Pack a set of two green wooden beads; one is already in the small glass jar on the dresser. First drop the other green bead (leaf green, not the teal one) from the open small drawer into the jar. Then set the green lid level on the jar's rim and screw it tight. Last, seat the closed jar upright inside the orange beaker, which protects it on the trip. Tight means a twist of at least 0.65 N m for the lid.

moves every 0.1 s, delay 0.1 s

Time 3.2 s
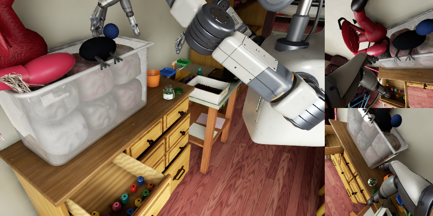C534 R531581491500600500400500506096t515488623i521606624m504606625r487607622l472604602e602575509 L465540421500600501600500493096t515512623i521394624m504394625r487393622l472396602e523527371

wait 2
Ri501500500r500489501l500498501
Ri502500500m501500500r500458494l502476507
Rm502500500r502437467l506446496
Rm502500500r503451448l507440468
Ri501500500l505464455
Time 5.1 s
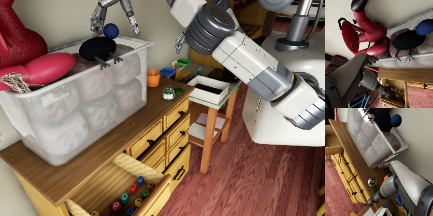C534 R530581491500600500400500506096t515488623i524605624m506606625r490540566l478539560e595581510 L465540421500600501600500493096t515512623i521394624m504394625r487393622l472396602e523527371

Re488508499
Re487509499
R500500501500501500500e487508498
Rt500503501i500496501m500496500e488507498
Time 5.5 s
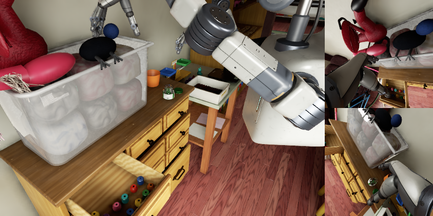C534 R531581491500600500400500506096t515488623i524605624m506606625r490540566l478539560e590585509 L464540421500600501600500493096t515512623i521394624m504394625r487393622l472396602e523527372

R497505498t500512501i500485501m500488500
R493513496500499500500m500488500e505504498
R488522494500499499500t500512500i500489500m500488500e514503498
R483531492500499499500t500511500i500489500m500488500e517503497
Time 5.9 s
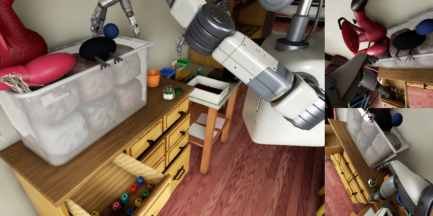C534 R529583490500600499400500506081t515498625i524592626m506596625r490540566l478539560e588588508 L464540421500600501600500493096t515512623i521394624m504394625r487393622l472396602e523527372

R478538488t500513500i500489500m500488500e515505497
R476543486499498500500t500513500i500489500m500488500
R475543483t500511500i500490500m500488500
R475541480499499500500t500509500i500495500m500495500e496501500
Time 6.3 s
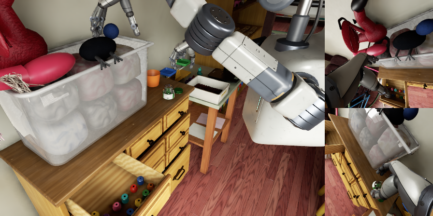C534 R520599486502600499400502504052t515513624i524579626m506581625r490540566l478539560e594590507 L465540421500600501600500493096t515512623i521394624m504394625r487393622l472396602e523527372

R476537475t500502500i500496500m500495500
R477534472500499501500t500503500
R481527474500498501500t500504499i500496499m500497499
R485519477t501517496i499491498m500492497r500500497l501500498
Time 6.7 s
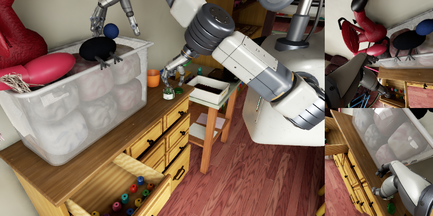C534 R510616475503600498400503502038t515520624i524572626m506573625r490540566l478539560e590585509 L465540421500600501600500493096t515512623i521394624m504394625r487393622l472396602e523527371

R489514481499500501500t500501500i500501500m501500500r499500500l501500500
R490513483m500502501r500500501e483512497
R488516476499500500500l500500501e476533488
R485518465499499499500i500501500
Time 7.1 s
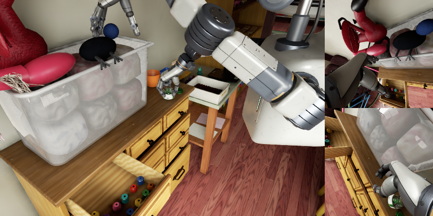C534 R505624464502600497400502501032t515524624i524571625m506571625r490540566l479539559e578587509 L465540421500600501600500493096t515512623i521394624m504394625r487393622l472396602e523527372

R484518456
R484517452499499500500t500499500
R485515452499499500500
R485516451499498500500
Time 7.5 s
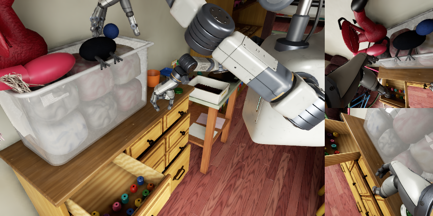C534 R498632445504600495400504499034t515522624i524571625m506572625r490540566l479539559e562605494 L465540421500600501600500493096t515512623i521394624m504394625r487393622l472396602e523527371

R485516452499498500500
R486516452
R486516453499499500500
R486518453499498500500
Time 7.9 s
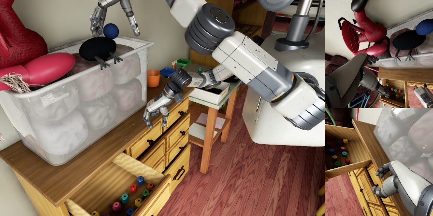C534 R492638426504600495400504497034t515522624i524571625m506572625r490540566l479539559e554612482 L465540421500600501600500493096t515512623i521394624m504394625r487393622l472396602e523527371

R487522453499498500500
R488524456499499500500
R489527457498499500500
R489529459498498500500e491503468
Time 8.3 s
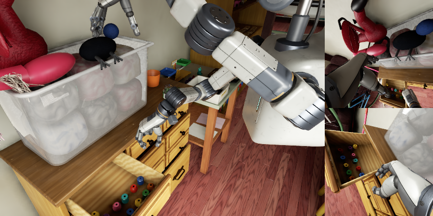C534 R487647406505600494400505494034t515522624i524571625m506572625r490540566l479539559e546617465 L465540421500600501600500493096t515512623i521394624m504394625r487393622l472396602e523527371

R490530462
R492529467499499500500
R495524475499499500500
R496517484499499500500
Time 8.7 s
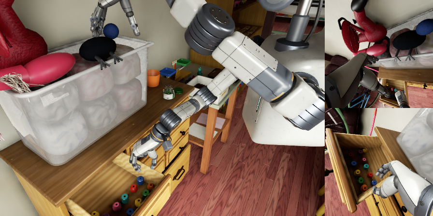C534 R483659389506600493400506492034t515522624i524571625m506572625r490540566l479539559e543618451 L465540421500600501600500493096t515512623i521394624m504394625r487393622l472396602e523527372

R498511492
R499505497
hold
hold
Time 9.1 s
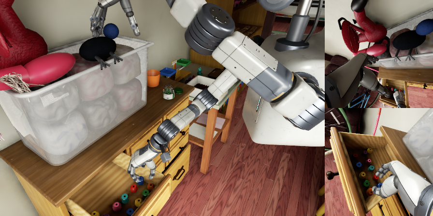C534 R482664384506599492401506491034t515522624i524571625m506572625r490540566l479539559e543618446 L465540421500600501600500493096t515512623i521394624m504394625r487393622l472396602e523527372

R501506499
R501514497
R502522495
R503527494500500501500
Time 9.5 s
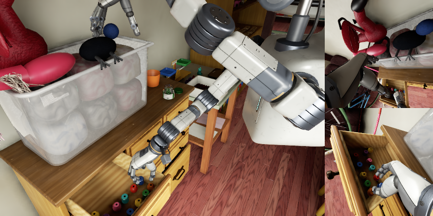C534 R482667383506599492401506491034t515522624i524571625m506572625r490540566l479539559e544618445 L465540421500600501600500493096t515512623i521394624m504394625r487393622l472396602e523527372

R502524495
R502520497
R501517499
R500515500e497498499
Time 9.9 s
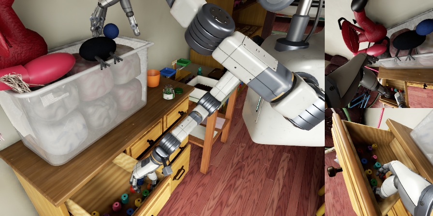C534 R483677381506600492401505491034t515522624i524571625m506572625r490540566l479539559e546620442 L465540421500600501600500493096t515512623i521394624m504394625r487393622l472396602e523527372

R500513500e494496501
R499510501e496497500
R500506500e499499499
R500502500
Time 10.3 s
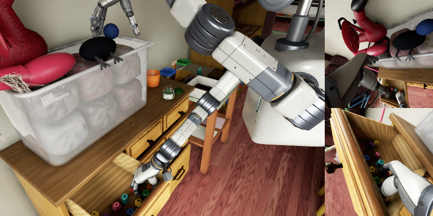C534 R483683381506600492401505491034t515522624i524571625m506572625r490540566l479539559e545619441 L465540421500600501600500493096t515512623i521394624m504394625r487393622l472396602e523527372

hold
Rt500504500i500496500m500496500
hold
Rt500504500i500496500m500495500
Rt500504500i500496500m500495500
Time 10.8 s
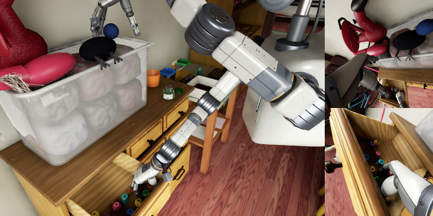C534 R483684381506600492401505491029t515525624i524568625m506569625r490540566l479539559e545619441 L465540421500600501600500493096t515512623i521394624m504394625r487393622l472396602e523527372

Ri500496500m500495500
Rt500499500i500495500m500495500
Rt500504499i500499499m500499499
Rt501512497i499497499m500497498r500500497l500500498
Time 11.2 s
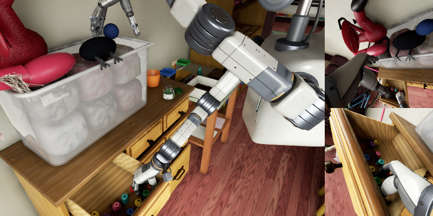C534 R483684381506600492401505491023t515526625i524565626m506564626r490540566l479539559e544619441 L465540421500600501600500493096t515512623i521394624m504394625r487393622l472396602e523527372

Rt502519495i499495498m500495497
Ri499493498m500493497r500500497l501500497
Ri499491498m500492497r500500497
Rt501515496r500500497l501501498
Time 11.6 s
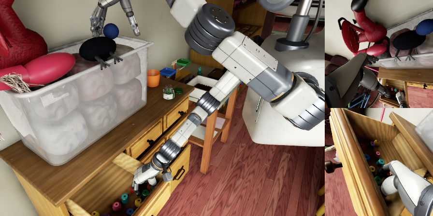C534 R483684381506600492401505491021t515529624i524565625m506565625r490540563l479539557e545619441 L465540421500600501600500493096t515512623i521394624m504394625r487393622l472396602e523527372

Rr500500497l501500498
Rr500500497l500500498
hold
Rr500501497l500500498
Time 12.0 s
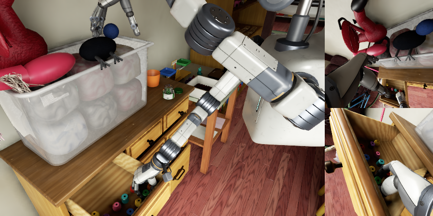C534 R483684381506600492401505491021t515529624i524564625m506564625r490540559l479540554e545619441 L465540421500600501600500493096t515512623i521394624m504394625r487393622l472396602e523527372

hold
R500500499e507504495
Rr499501499l500501499e511506493
R501495500
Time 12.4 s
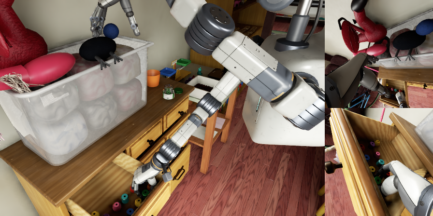C534 R483684380506599492401505491021t515529624i524564625m506564625r491541557l479540552e546619440 L465540421500600501600500493096t515512623i521394624m504394625r487393622l472396602e523527372

R500487500
R500476500r500502499l500501499
R500464500
R500457500
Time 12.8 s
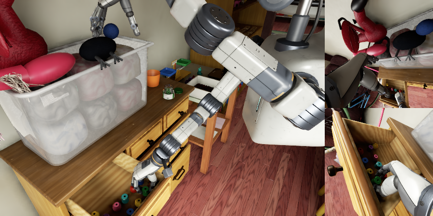C534 R483676381505600492400505491021t515529624i524564625m506564625r490542556l478541551e547620441 L465540421500600501600500493096t515512623i521394624m504394625r487393622l472396602e523527371

R500455499
R500456500
R500454501
R503457506
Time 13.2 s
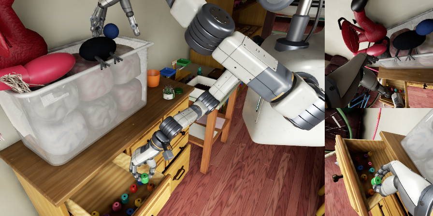C534 R483656381505600492400504491021t515529624i524564625m506564625r490543556l478541551e544619443 L465540421500600501600500493096t515512623i521394624m504394625r487393622l472396602e523527371

R506458513
R510466525
R514472537501501500500e502500530
R518480545e508501538
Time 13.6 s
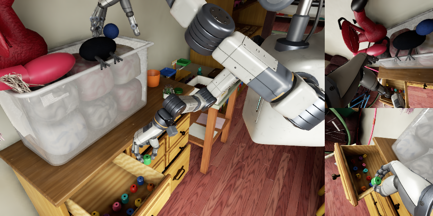C534 R486639389505600492400504491021t515529624i524564625m506564625r490543556l478541551e542617448 L465540421500600501600500493096t515512623i521394624m504394625r487393622l472396602e523527371

R520487549501500500500
R521492551
R520493551501500500500
R520493551
